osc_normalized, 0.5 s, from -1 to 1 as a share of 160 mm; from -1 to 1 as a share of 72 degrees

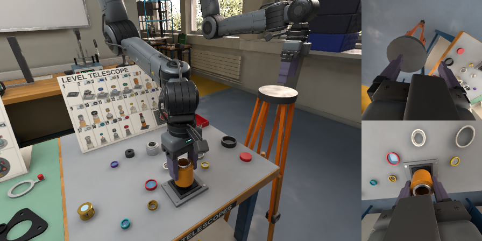R 396 -293 916, 0 0 -100, 18 98 0, 54. L 487 184 1077, 0 0 -100, 0 -100 0, 94. Base. Camera 654 -563 1272, -61 63 -48, 74 68 -4

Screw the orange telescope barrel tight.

[-0.004, -0.001, -0.001, 0.000, 0.000, -0.038, -0.46, 0.000, 0.000, 0.000, 0.000, 0.000, 0.000, -1.00, 0.000, 0.000, 0.000]
